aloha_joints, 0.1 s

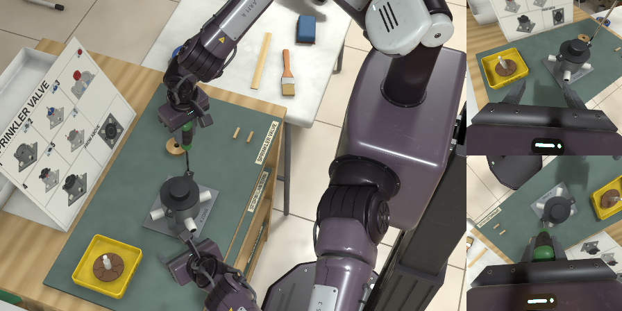R joints 128 0 -136 94 -43 34 -148, 495 -7 262, 3 -1 -100, 48 88 1, 29. L joints -27 76 -17 126 -7 -15 -123, 423 218 130, 63 -43 -65, -57 -82 0, 76. Torso joints 817. Base. Camera 91 801 1434, 19 -55 -81, -94 -35 1
[-0.473, 1.334, -0.288, 2.191, -0.124, -0.257, -2.155, 0.69, 2.242, -0.008, -2.367, 1.635, -0.749, 0.591, -2.582, 0.26, 0.817, 0.000, 0.000, 0.000]

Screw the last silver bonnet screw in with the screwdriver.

[-0.473, 1.334, -0.288, 2.191, -0.124, -0.257, -2.155, 0.69, 2.234, -0.008, -2.371, 1.634, -0.745, 0.584, -2.581, 0.00, 0.817, 0.000, 0.000, 0.000]
